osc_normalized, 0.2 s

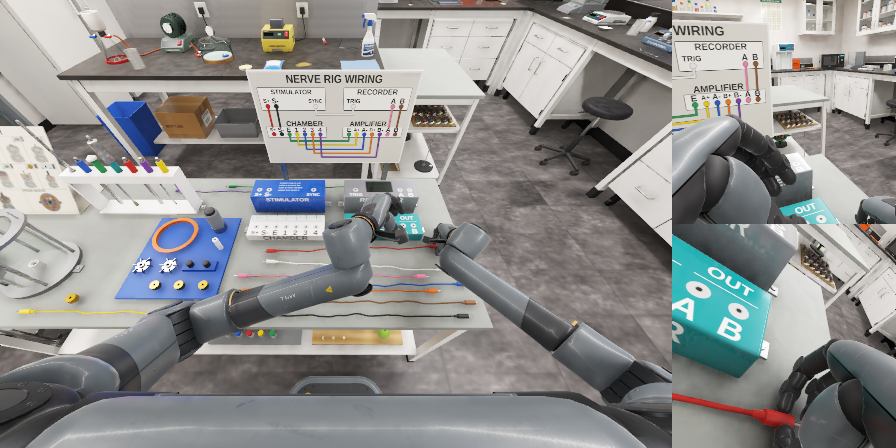R 546 -339 -1, -1 0 -100, 95 -30 0, 0, tips 17 33 108, 25 57 109, 6 44 75, -13 40 67. L 491 -155 213, 21 -64 -74, -96 2 -28, 27, tips 17 -25 124, 26 -69 125, 6 -68 125, -13 -40 67. Base. Head 0 52. Camera 125 0 663, 62 0 -79, 0 -100 0

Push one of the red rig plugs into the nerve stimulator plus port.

[0.000, 0.001, 0.002, 0.000, 0.000, 0.000, 1.00, 0.003, 0.010, -0.009, 0.005, -0.001, -0.014, 0.000, 0.000, -0.021, 0.000, 0.000, -0.018, 0.000, 0.000, 0.000, 0.000, 0.000, 0.000, 0.44, 0.000, 0.000, 0.000, 0.000, 0.000, 0.000, 0.000, 0.000, 0.000, 0.000, 0.000, 0.000, 0.000, 0.000, 0.000, 0.000, 0.000]
